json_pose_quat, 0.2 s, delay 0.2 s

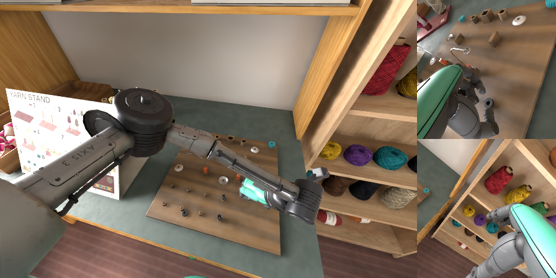R 352 -371 435, 0 1 -100, 100 0 0, 96, tips 15 -12 123, 21 106 124, 4 106 125, -13 107 122, -28 104 102. L 397 -66 13, 7 -5 -100, -69 -73 -1, 16, tips 17 -25 106, 17 -69 108, 6 -43 74, -10 -40 67, -22 -40 60. Base. Head 12 39. Camera 126 18 508, 70 17 -70, 21 -98 -2
{"right": {"position": [0.352, -0.371, 0.435], "rotation": [0.002, -0.708, -0.706, -0.001], "gripper": 0.096, "thumb": [0.015, -0.012, 0.123], "index": [0.021, 0.106, 0.124], "middle": [0.004, 0.106, 0.125], "ring": [-0.013, 0.107, 0.122], "little": [-0.028, 0.104, 0.102]}, "left": {"position": [0.397, -0.066, 0.013], "rotation": [0.013, 0.928, -0.371, 0.041], "gripper": 0.016, "thumb": [0.017, -0.025, 0.106], "index": [0.017, -0.069, 0.108], "middle": [0.006, -0.043, 0.074], "ring": [-0.010, -0.040, 0.067], "little": [-0.022, -0.040, 0.060]}, "base": [0.000, 0.000, 0.000], "head": [0.214, 0.675]}

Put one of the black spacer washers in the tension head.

{"left": {"position": [0.397, -0.066, 0.005], "gripper": 0.017, "index": [0.017, -0.068, 0.108], "ring": [-0.010, -0.041, 0.066], "little": [-0.021, -0.040, 0.059]}, "head": [0.217, 0.675]}
